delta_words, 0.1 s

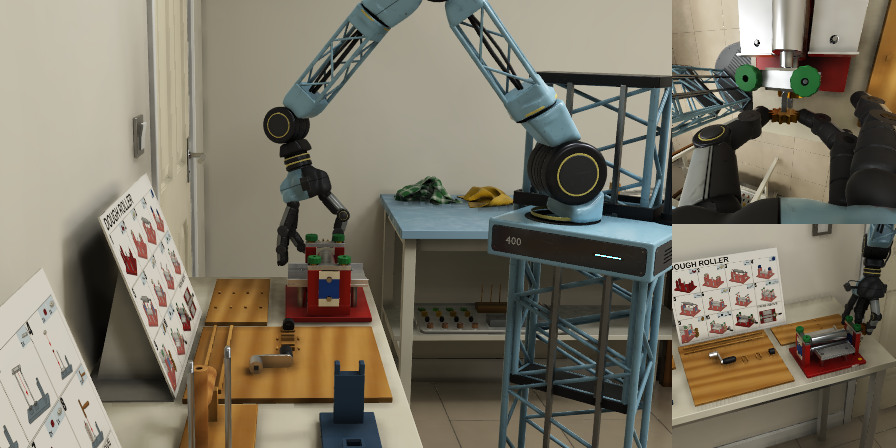R -22 447 1844, 30 93 -19, -95 30 -5, 35, tips 0 -30 175, 30 95 176, 0 27 178, -30 95 176. Base. Camera 1404, 0 21 98, 100 -2 0

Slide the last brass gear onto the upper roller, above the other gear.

R near 5 close 15t500517495i500500500m500475491r500500500 B500500500
